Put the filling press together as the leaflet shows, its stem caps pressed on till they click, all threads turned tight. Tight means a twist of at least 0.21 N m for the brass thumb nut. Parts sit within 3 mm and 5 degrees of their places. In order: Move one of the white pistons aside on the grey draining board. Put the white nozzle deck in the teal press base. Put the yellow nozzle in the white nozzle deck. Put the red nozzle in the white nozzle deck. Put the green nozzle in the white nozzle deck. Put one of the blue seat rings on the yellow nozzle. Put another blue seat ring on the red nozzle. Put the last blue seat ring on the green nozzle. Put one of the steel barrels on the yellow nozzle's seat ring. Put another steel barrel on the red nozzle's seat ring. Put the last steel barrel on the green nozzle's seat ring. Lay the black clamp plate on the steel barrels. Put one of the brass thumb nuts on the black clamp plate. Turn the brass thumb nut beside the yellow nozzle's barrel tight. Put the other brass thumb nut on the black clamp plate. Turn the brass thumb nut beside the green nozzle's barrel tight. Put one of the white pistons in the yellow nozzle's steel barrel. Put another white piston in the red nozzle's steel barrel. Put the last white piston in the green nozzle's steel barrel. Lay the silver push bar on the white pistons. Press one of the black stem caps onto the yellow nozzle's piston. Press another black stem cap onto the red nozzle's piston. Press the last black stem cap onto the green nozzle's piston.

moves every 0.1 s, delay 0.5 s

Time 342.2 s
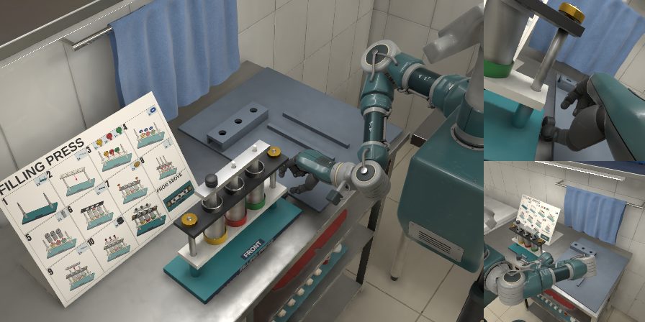C543 R527744490447582522443446562018t515523625i515570625m506544574r490540566l478539560e587693540

R497517501498500500500t500502500
R498515501498499500500
R499511500
R499508499499500500500e506509500
R500507498e508512500
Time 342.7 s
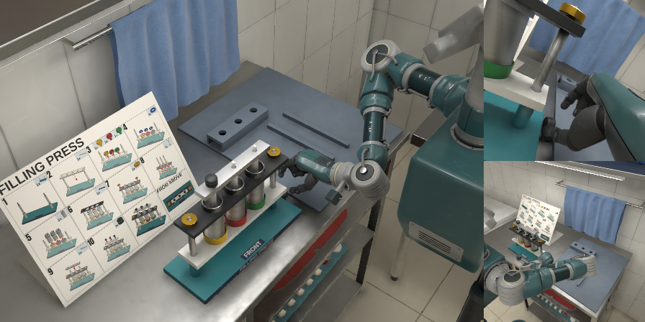C543 R526744490448582522443447562018t515524625i515569625m506544574r490540566l478539560e587694540

R500507499e508511500
R500504499e505506500
hold
hold
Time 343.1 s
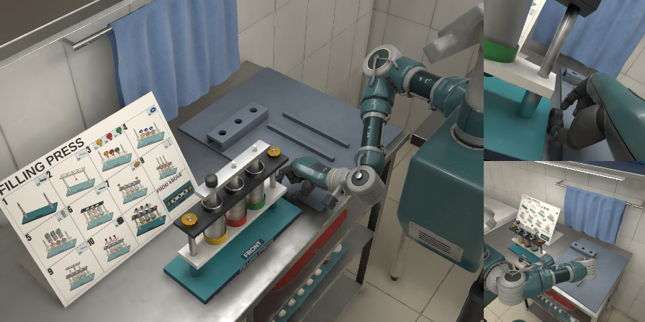C543 R525751491448583519442449564015t515526625i516568625m506543574r490540566l478539560e589697540

Rt500503500i499498500
Rt500505500i499496500
Rt500505500i500496500
Rt500505500i500495500
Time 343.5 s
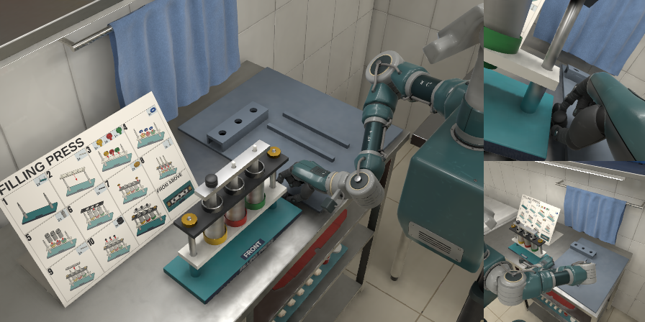C543 R525753491448583518442450564014t515526625i516568625m506543574r490540566l478539560e591701540

Rt500502500i500498500
Rt501506498i501493498m500500499r500500499l500500499
Rt501512496i502488496m500500497r500500497l501500497
Rt501515495i502485495
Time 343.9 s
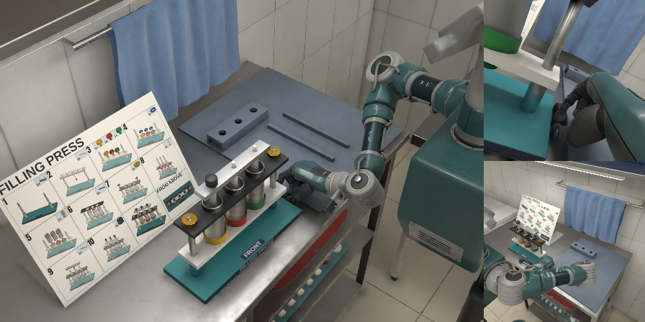C543 R525753491448583519442449564010t515530625i515566626m506543574r490540566l478539560e592701540

Ri502486496m500500497r500500497l501500497
Rm500500497r500500497l501500498
Rm500500497r500500497l500500498
Rm500500497r500500497l500500498
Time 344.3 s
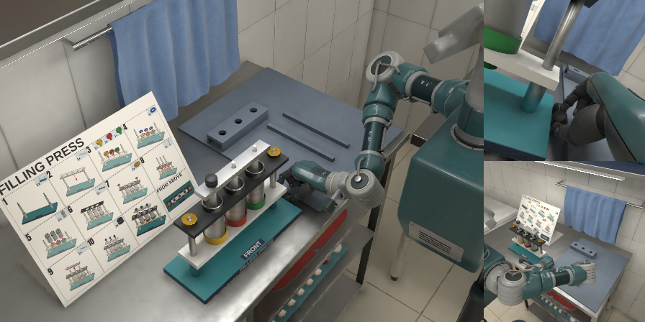C543 R525753491448583519442449564008t515531624i515565625m506544573r490540565l479539559e592701540

hold
Rm500500497r500501497l500501498
hold
Rm500500497l500501498
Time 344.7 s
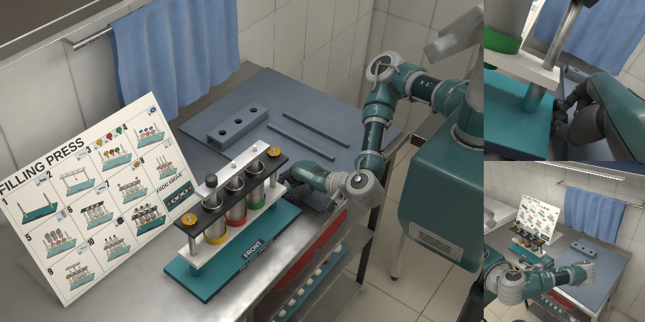C543 R525753491448583519442449564005t515534624i515563625m506544570r490540562l479539556e592701540

Rt501509497i502490497
Rt500503499i500496499m500501500l501500500
Rt500499500i500501500m500500502r500500501l500500501
Rt500499500
